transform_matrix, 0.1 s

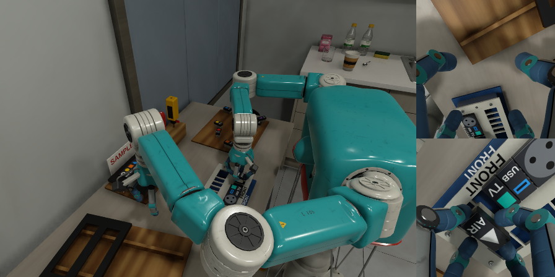R 333 -2 106, 1 -1 -100, 98 -21 1, 41, tips 0 -27 123, 20 0 121, 0 27 123, -21 0 121. L 518 275 246, 0 0 -100, 96 26 0, 76, tips 0 45 123, 44 0 123, 0 -45 123, -44 0 123. Base. Camera 291 684 757, 18 -79 -59, -98 -22 0
right matrix: 0.214 0.977 0.009 0.333 0.977 -0.214 -0.014 -0.002 -0.012 0.012 -1.000 0.106; gripper: 0.041; thumb: 0.000 -0.027 0.123; index: 0.020 0.000 0.121; middle: 0.000 0.027 0.123; ring: -0.021 0.000 0.121
left matrix: -0.265 0.964 -0.004 0.518 0.964 0.265 -0.004 0.275 -0.002 -0.005 -1.000 0.246; gripper: 0.076; thumb: 0.000 0.045 0.123; index: 0.044 0.000 0.123; middle: 0.000 -0.045 0.123; ring: -0.044 0.000 0.123
base: 0.000 0.000 0.000

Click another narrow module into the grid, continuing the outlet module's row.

right matrix: 0.207 0.978 0.012 0.333 0.978 -0.207 -0.011 0.001 -0.009 0.014 -1.000 0.102; gripper: 0.026; thumb: 0.000 -0.022 0.122; middle: 0.000 0.019 0.120
left thumb: 0.000 0.044 0.123; ring: -0.045 0.000 0.123
